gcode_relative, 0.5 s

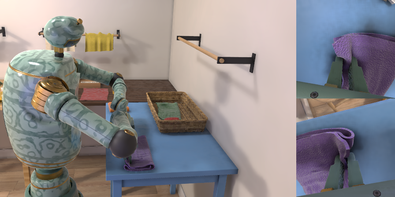R 368 -104 20, 17 1 -98, -98 1 -17, 9. L 374 88 19, 17 -1 -98, 98 -1 17, 12. Base. Camera 263 -1222 715, 16 93 -33, 99 -15 4

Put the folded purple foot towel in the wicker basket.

T1 G91 G1 X3.0 Y-0.2 Z0.5 A-0.2 B0.3 C0.0 S5.3
T2 G91 G1 X2.9 Y-0.2 Z0.4 A-0.1 B-0.1 C-0.1 S5.7
